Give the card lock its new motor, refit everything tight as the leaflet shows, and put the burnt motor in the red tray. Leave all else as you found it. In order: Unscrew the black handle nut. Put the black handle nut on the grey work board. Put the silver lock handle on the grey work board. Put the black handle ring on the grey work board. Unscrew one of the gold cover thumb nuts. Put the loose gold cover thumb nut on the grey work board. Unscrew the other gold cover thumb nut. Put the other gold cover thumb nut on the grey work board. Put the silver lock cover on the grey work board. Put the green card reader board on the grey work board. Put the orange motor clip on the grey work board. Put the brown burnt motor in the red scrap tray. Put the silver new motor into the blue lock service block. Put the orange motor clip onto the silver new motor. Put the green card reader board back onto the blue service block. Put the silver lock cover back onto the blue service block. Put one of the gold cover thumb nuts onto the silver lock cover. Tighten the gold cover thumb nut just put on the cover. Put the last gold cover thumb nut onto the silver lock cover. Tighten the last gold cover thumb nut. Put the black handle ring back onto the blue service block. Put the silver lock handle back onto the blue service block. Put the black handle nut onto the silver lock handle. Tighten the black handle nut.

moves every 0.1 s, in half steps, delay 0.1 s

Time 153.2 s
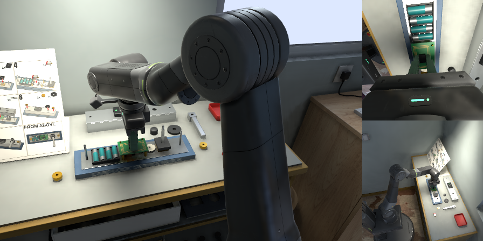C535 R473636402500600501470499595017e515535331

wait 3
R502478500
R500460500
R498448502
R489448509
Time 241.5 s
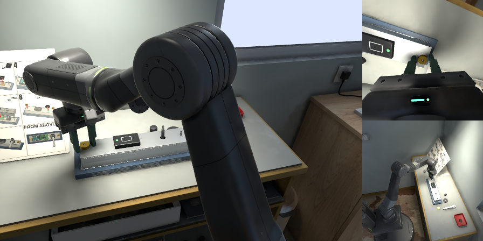C535 R442632393500600500423500436033e501541330

hold
R502498498500508500500
R502498498500550500500
R502498498500594500500
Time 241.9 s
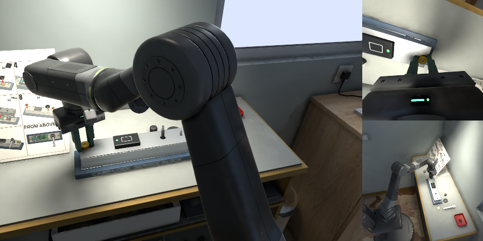C535 R442632393500600500419500442022e501541330

R502498498500612500500
R502498498500616500500
R502498500500616500500
R502498500500616500500
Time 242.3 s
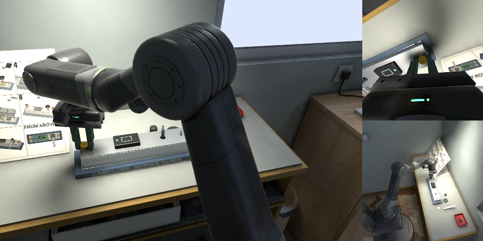C535 R442632393500600500401500512022e501541330

R502498498500618500500
R504498498500618500500
R504498498500616500500
R504498498500616500500
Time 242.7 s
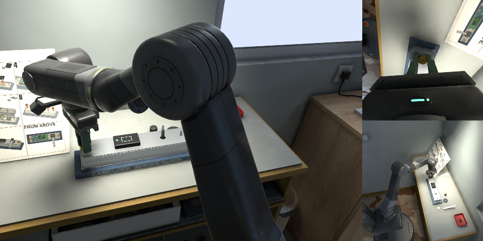C535 R441632393500600500447500585022e501541330

R504498498500616500500
R504498498500616500500
R504498498500616500500
R504498498500616500500
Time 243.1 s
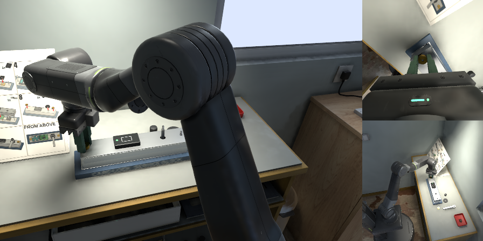C535 R441632393500600500532500595022e501541330

R504498498500618500500
R504498496500618500500
R502498496500616500500
R502498496500616500500
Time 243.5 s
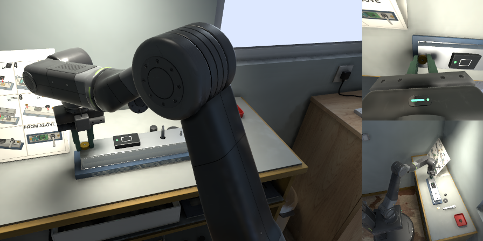C535 R442632393500600500594500534022e501541330

R502498496500616500500
R502498496500616500500
R502498498500616500500
R502498498500616500500
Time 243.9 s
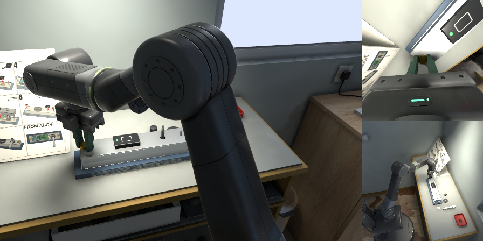C535 R442632393500600500586500448022e501541330

R502498498500616500500
R502498498500616500500
R502498498500618500500
R502498498500610500500
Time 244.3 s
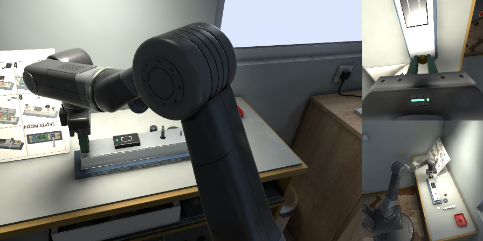C535 R442632393500600500503500400022e501541330

R502498498500566500500
R502498498500522500500
hold
hold
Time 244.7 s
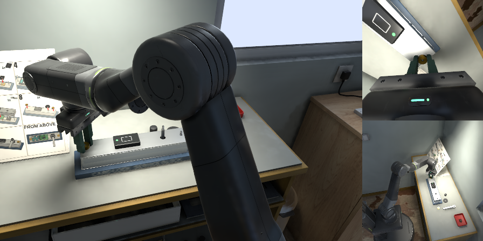C535 R442632393500600500462500407022e501541330

R502498498500500500511
hold
hold
hold
hold
